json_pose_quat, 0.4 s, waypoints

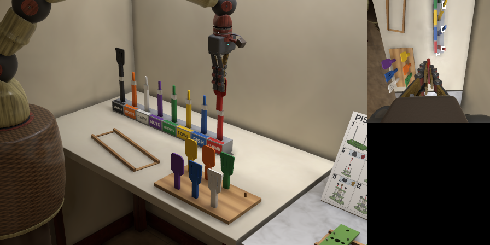R 603 -449 295, -1 1 -100, 100 -1 -1, 3. Base. Camera -670 -1440 889, 67 61 -42, 67 -74 0
{"arm": {"position": [0.603, -0.449, 0.295], "rotation": [0.007, -0.710, -0.704, 0.000], "gripper": 0.003}, "base": [0.000, 0.000, 0.000]}

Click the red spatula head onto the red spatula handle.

{"arm": {"position": [0.654, -0.392, 0.321], "rotation": [0.008, -0.710, -0.704, -0.003], "gripper": 0.000}}
